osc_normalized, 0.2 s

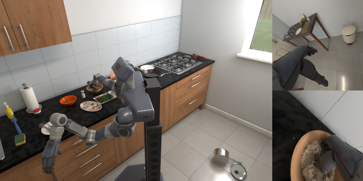R 409 -791 2, 0 0 -100, 62 -78 0, 0, tips 17 35 106, 19 55 108, 6 43 69, -10 40 61, -21 40 55. L 497 313 191, 2 -2 -100, -36 -93 1, 96, tips 15 12 123, 21 -106 124, 4 -106 125, -13 -107 122, -28 -104 102. Base. Camera 86 1003 982, -8 -86 -50, -99 12 -4

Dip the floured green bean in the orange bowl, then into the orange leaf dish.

[0.004, 0.003, 0.000, 0.004, -0.001, -0.031, 1.00, 0.000, 0.000, 0.000, 0.000, 0.000, 0.000, 0.000, 0.001, -0.017, 0.001, 0.006, -0.015, -0.004, 0.005, -0.008, 0.000, 0.000, 0.000, 0.000, 0.000, 0.000, -1.00, 0.000, 0.000, 0.000, 0.000, 0.000, 0.000, 0.000, 0.000, 0.000, 0.000, 0.000, 0.000, 0.000, 0.000, 0.000, 0.000, 0.000, 0.000]
